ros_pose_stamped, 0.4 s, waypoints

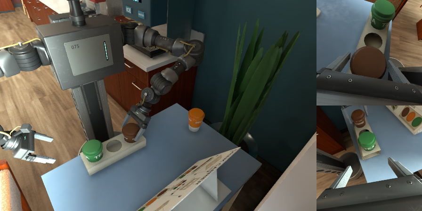R 397 -318 186, 11 66 -74, 99 -16 0, 105. L 429 21 104, 4 -64 -77, -100 -7 0, 105. Base. Camera 1032 -263 819, -61 46 -64, 59 81 2
right_pose: {position: {x: 0.3974, y: -0.3178, z: 0.1863}, orientation: {x: -0.711, y: -0.605, z: -0.273, w: 0.232}}
right_gripper: {position: 0.1052}
left_pose: {position: {x: 0.4286, y: 0.0213, z: 0.1037}, orientation: {x: 0.688, y: -0.640, z: 0.249, w: 0.234}}
left_gripper: {position: 0.1055}
base: {forward: 0.0000, left: 0.0000, turn_left: 0.000}

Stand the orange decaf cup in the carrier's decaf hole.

right_pose: {position: {x: 0.3974, y: -0.3177, z: 0.1865}, orientation: {x: -0.711, y: -0.605, z: -0.273, w: 0.232}}
left_pose: {position: {x: 0.4282, y: 0.0571, z: 0.1614}, orientation: {x: 0.691, y: -0.637, z: 0.250, w: 0.232}}
base: {forward: 0.0001, left: 0.0000, turn_left: 0.000}
